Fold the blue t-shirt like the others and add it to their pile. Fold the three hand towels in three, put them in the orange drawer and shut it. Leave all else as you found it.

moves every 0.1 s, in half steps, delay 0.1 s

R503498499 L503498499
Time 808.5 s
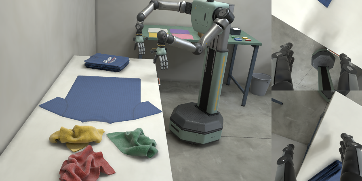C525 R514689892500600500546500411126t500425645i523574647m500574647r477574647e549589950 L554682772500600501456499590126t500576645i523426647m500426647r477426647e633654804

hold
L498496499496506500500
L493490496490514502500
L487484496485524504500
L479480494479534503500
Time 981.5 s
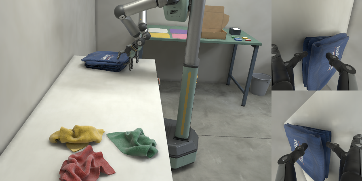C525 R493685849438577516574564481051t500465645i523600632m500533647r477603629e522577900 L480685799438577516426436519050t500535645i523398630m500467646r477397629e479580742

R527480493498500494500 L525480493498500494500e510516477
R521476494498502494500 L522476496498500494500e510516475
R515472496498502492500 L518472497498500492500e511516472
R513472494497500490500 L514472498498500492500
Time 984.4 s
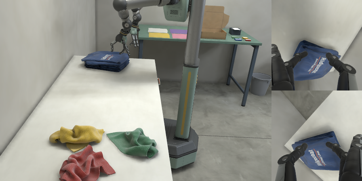C525 R488661868470595510573530438051t500465645i523600632m500533647r477603629e538565922 L468661784469595507406470482050t500535645i523398629m500467646r477397629e478562714

R465486549489530497500 L449486472508470492500
R467488546489530497500 L451486472510470489500
R467488546489530497500 L452488474508470492500
R465488547491530496500 L452490475507470494500
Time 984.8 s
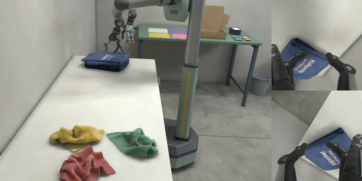C525 R480658879475597507555520419051t500465645i523600632m500533647r477603629e543562926 L455658777475597506412480456050t500535645i523398629m500467646r477397629e481559705

R462488545491530498500 L453490477507470494500
R461490541493530498500 L451490478505468495500
R461490539493532498500e485492491 L449490480505468495500
R458490538493532498500e480494487 L450490484505470495500
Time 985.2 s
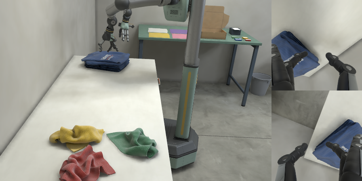C525 R472657888478597507538515409051t500465645i523600632m500533647r477603629e543562926 L445657774478597505423485439050t500535645i523398629m500467646r477397629e482559704

R456490538494532500500e477498483 L451490486505470495500
R456490537494530500500 L449490489505470497500
R454488537493530498500 L449490489505468497500
R453490535493530498500 L450490491505468495500
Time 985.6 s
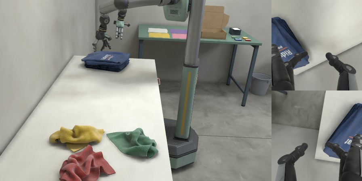C525 R462655897481598506515509402051t500465645i523600632m500533647r477603629e539560924 L434655771481598504438491422050t500535645i523398629m500467646r477397629e480558706

R453492533495530497500 L448492493505470495500
R452492531495532497500 L449492495505470497500
R453492527494528500500 L453494496505472497500
R461492523496524499500 L460494496505476497500e486500539
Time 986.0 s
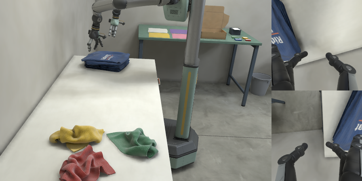C525 R451654904485599505492504400051t500465645i523600632m500533647r477603629e531561917 L422654770484599503458496409050t500535645i523398629m500467646r477397629e478558712

R468494519496522499500 L467494499503480497500e487496539
R473494515496518501500 L473494499501482498500
R481496513498512501500 L479496499501486498500
R486494510500508500500 L485496500502490499500
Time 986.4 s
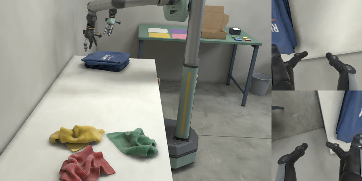C525 R443653908486599503478500403051t500465645i523600632m500533647r477603629e525561911 L415653770487599503472499404050t500535645i523398629m500467646r477397629e476558718

R495496503500506500500 L494498500
hold
hold
hold
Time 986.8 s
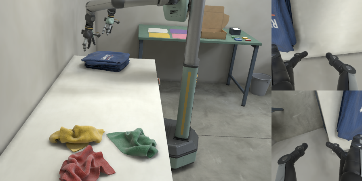C525 R442653909487599504474500403051t500465645i523600632m500533647r477603629e522561908 L413653770487599504475500403050t500535645i523398629m500467646r477397629e476558720

L504498499
R504504499 L504504499
R504516499e491516490 L504516499e499520511
R504528499e494530491 L502528499e497534511
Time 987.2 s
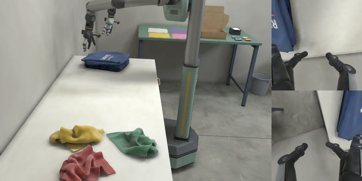C525 R442653909487599504474500403051t500465645i523600632m500533647r477603629e523561908 L413654770486599504475500403050t500535645i523398629m500467646r477397629e476558720

R504538499e494542491 L502538499e498544509
R502546499e493548489 L502546499e499548511
R504552499e492552486 L504552499e499550511
R504544499e493546487 L504544499e499544511
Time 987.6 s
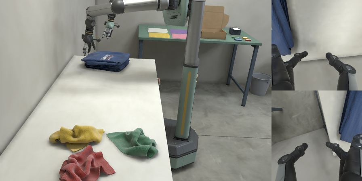C525 R442663909487599504474500403051t500465645i523600632m500533647r477603629e522569908 L413664770487599503475500403050t500535645i523398629m500467646r477397629e476567721

R503536497e493540489 L502536499e499540511
R506534498e493540489 L504534499e496542509
R504534499e493538489 L504534499e498538509
R504536499e493540489 L504536499e496540509
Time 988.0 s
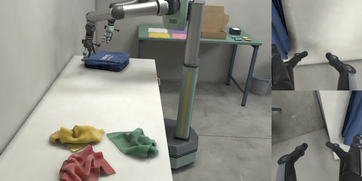C525 R442672909487599504474500403051t500465645i523600632m500533647r477603629e522578907 L413672770487599504475500403050t500535645i523398629m500467646r477397629e476576721

R504536499e493542489 L502536499e499542511
R504530499e494536491 L502530499e499536511
R504530499e494534491 L504530499e498534509
R504532499e494538491 L504532499e498538509
